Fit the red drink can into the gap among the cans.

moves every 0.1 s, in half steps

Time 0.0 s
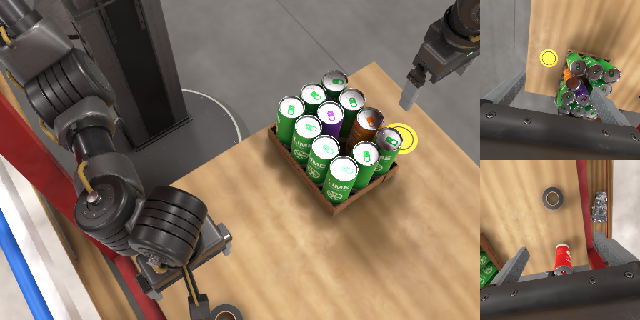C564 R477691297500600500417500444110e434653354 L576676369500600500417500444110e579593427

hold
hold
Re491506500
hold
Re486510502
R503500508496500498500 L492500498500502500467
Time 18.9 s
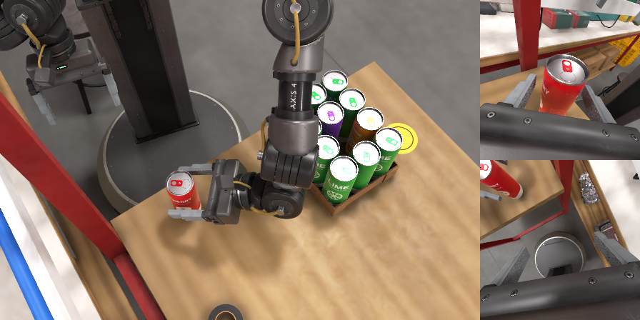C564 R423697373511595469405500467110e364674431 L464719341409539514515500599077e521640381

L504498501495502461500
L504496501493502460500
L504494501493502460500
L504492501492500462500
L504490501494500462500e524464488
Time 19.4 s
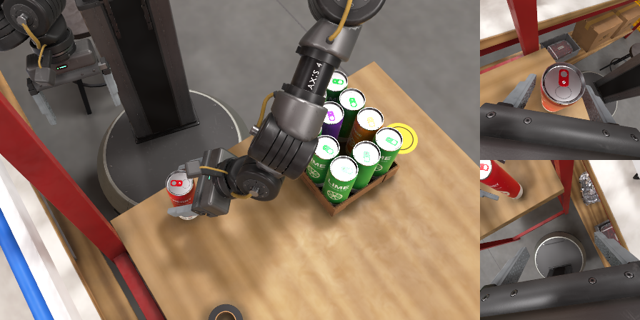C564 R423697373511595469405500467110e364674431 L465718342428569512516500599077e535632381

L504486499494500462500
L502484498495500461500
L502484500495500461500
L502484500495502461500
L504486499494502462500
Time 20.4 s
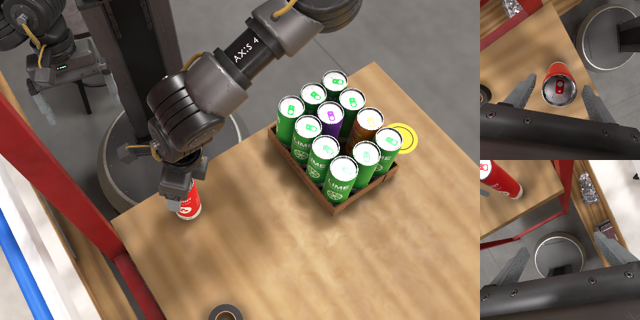C564 R423697373511595469405500467110e364674431 L468712341489599501517500599077e522616367

L504496499496502475500e447474479
hold
hold
hold
hold
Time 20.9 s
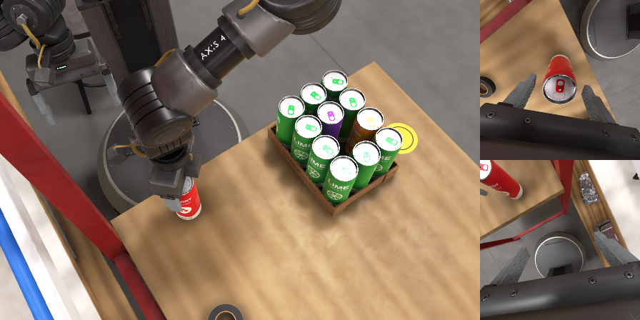C564 R423697373511595469405500467110e364674431 L468711341500600500518500598077e515612365

L498500500500500500494
L496502499
L498502500502500500494
L500500502502500500494
L502500500500500500494
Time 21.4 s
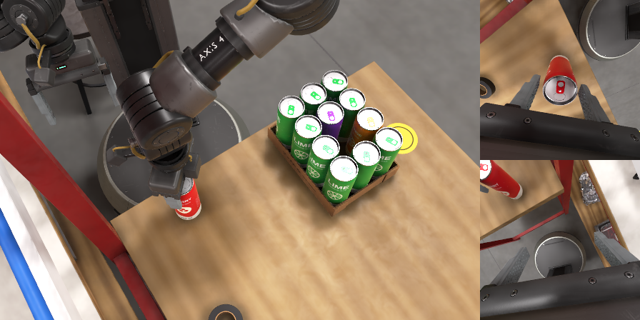C564 R423697373511595469405500467110e364674431 L468712341500600501518499598065e515613365

L500500500500500500494
L500500500500500500494
L500500502500500500494
L500500500500500500494
L500500500500500500494
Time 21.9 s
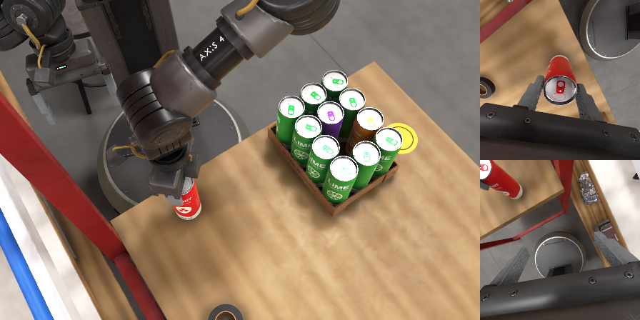C564 R423697373511595469405500467110e364674431 L468712341500600501518499598053e515613365

hold
L500496500500500500494
L500480500
L500456500
L500426500
L502402502e524432488
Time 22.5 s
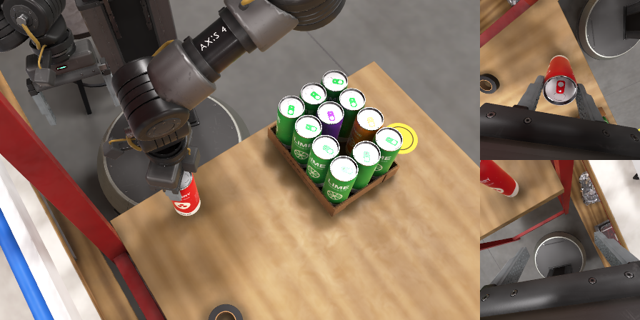C564 R423697373511595469405500467110e364674431 L468703341500600500518500598052e517608364

L510390504500502500500e527406486
L521392506e526392488
L539400511e539392499
L556410518e559414512
L577428526e577432526
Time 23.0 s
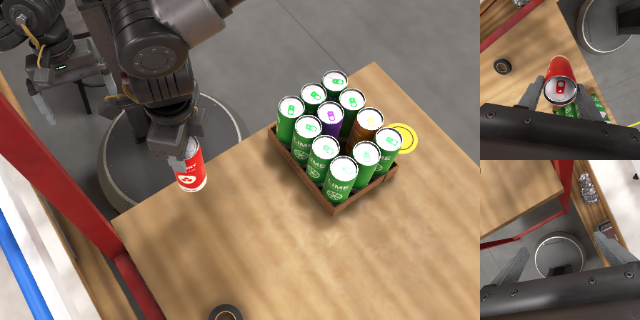C564 R423697373511595470405500467110e364674431 L475677343500600500519500598052e527583363

L590450530e582436533
L600468532e584448541
L602482532e587468548
L604496534e590488554
L604500532500502500500e589494560
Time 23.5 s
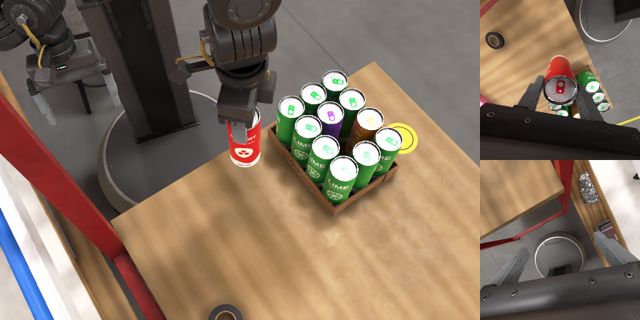C564 R423697373511595469405500467110e364674431 L501669351500600500519500598052e550573374

L606504535e588498566
L604502532
L606502533
L602504534
L602502534
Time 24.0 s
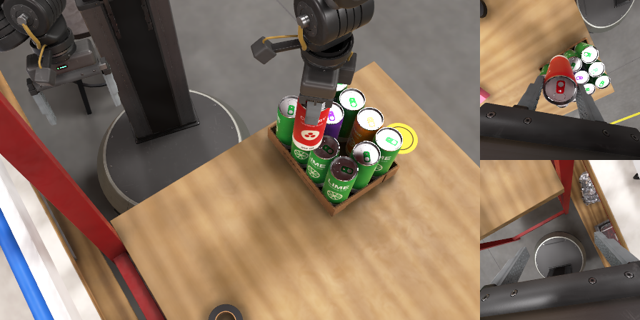C564 R423697373511595469405500467110e364674431 L528671359500600500520500598052e571573392

L598502531
L579502526
L554502518
L527500509
hold
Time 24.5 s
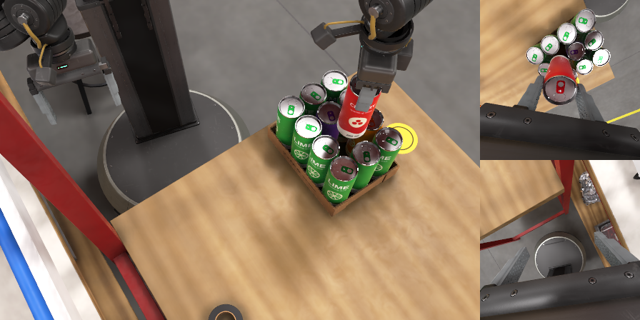C564 R424697373510595469405500467110e364674431 L547672365500600500520500598052e581574406

hold
hold
L498508502
L497520504
L495524503
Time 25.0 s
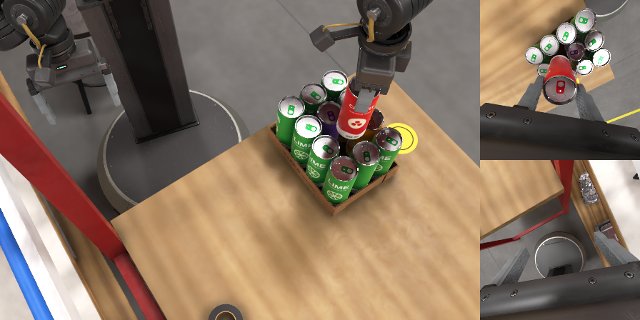C564 R423697373511595469405500467110e364674431 L546674365500600500520500598052e580576406

L496522501
L498522500
L500522500
L500530500
L500544502
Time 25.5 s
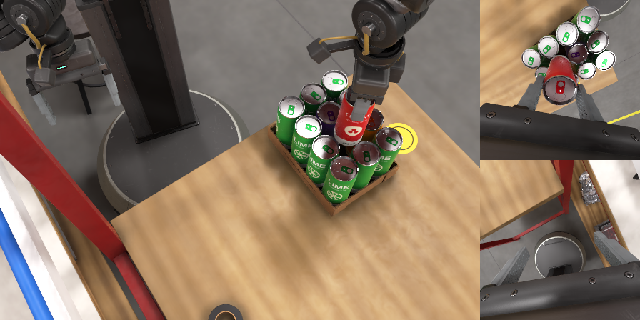C564 R423697373511595469405500467110e364674431 L546681365500600500520500598052e580580404

L500558500
L500572500e492542488
L498576500e488546486
L498574500e488546488
L498562500
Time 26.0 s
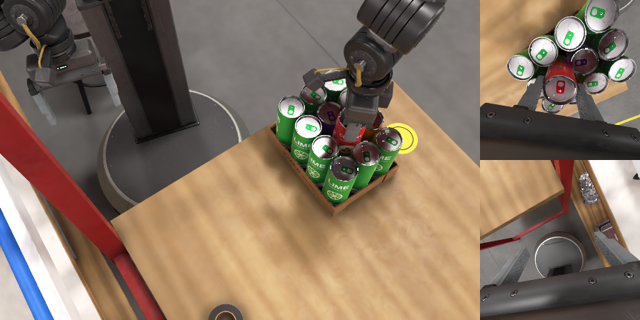C564 R423697373511595469405500467110e364674431 L546700365500600500520500598052e577592401

L500546500
L500534500
L500528500
L500524500
L500520500
